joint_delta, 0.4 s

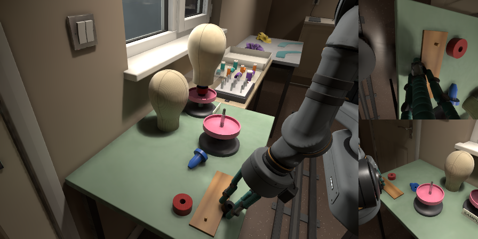R joints 58 -127 39 126 -77 23 -3, 355 152 25, 35 1 -94, 66 70 26, 34. Torso joints 719. Camera 335 567 546, 34 -77 -54, -90 -43 4

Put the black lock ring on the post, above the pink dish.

R450565421560558499425494
